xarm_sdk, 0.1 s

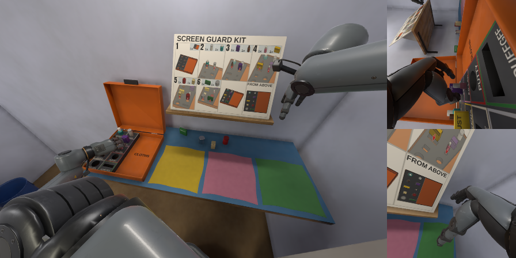R 629 5 377, 0 0 -100, 100 0 0, 96, tips 17 -13 122, 29 106 123, 6 107 125, -18 107 121. L 275 678 68, 69 43 -58, -68 66 -31, 25, tips 17 -18 124, 26 -74 125, 6 -44 75, -13 -40 67. Base. Head 35 42. Camera 119 49 629, 61 43 -67, 57 -82 0
right.set_servo_cartesian([629.1, 4.8, 376.8, 180.0, 0.0, 90.0])
right.set_gripper_position(850)
right.move_thumb(16.9, -12.7, 121.9)
right.move_index(29.1, 106.0, 123.5)
right.move_middle(5.6, 107.0, 124.6)
right.move_ring(-18.0, 106.8, 121.1)
left.set_servo_cartesian([275.2, 677.7, 67.7, -151.7, 48.4, -112.0])
left.set_gripper_position(217)
left.move_thumb(17.0, -17.9, 123.8)
left.move_index(26.0, -74.2, 125.2)
left.move_middle(5.6, -43.7, 74.5)
left.move_ring(-13.1, -40.1, 66.6)
base.move(0.0, 0.0, 0.0)
head.move(35.0, 42.0)

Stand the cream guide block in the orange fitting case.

right.set_servo_cartesian([628.9, 4.3, 377.0, 180.0, 0.0, 90.0])
left.set_servo_cartesian([269.6, 672.1, 85.6, -152.0, 49.1, -112.7])
left.move_thumb(17.1, -18.1, 123.9)
left.move_index(26.6, -74.2, 125.2)
left.move_middle(5.6, -43.4, 74.2)
left.move_ring(-13.2, -40.5, 66.3)
